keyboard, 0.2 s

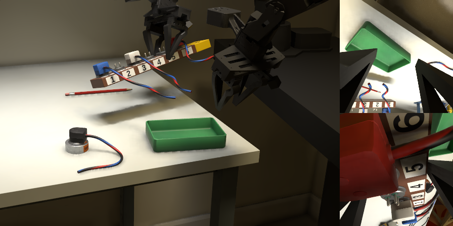R -11 318 1181, -13 88 -45, 53 -32 -78, 60. L 114 319 887, -32 90 31, -72 -2 -69, 44. Camera 451, 1 36 93, 100 -3 0

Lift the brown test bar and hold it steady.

R> d17 f2 s21 i1 q7 j1 x4
